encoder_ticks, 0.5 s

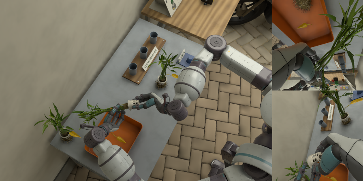R joints 117 13 -90 111 -148 93 20, 740 207 261, 71 63 -31, 40 -73 -56, 35, tips 22 29 153, 30 86 155, 6 83 154. L joints 82 48 -34 78 115 -93 135, 807 274 229, 20 -98 2, 34 9 94, 20, tips 21 -36 153, 33 -78 154, 8 -76 154. Torso joints 402. Base. Camera 426 689 1598, 24 -37 -90, -82 -57 2
3374,2197,1027,3317,369,3111,2274,35,22,29,153,30,86,155,6,83,154,2982,2600,1665,2933,3360,995,3579,20,21,-36,153,33,-78,154,8,-76,154,402,0,0,2048

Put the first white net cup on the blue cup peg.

3380,2227,1037,3381,381,3145,2286,20,24,51,147,29,70,150,6,76,151,2982,2600,1665,2933,3360,995,3579,5,25,-65,143,31,-60,148,8,-63,148,402,0,0,2048
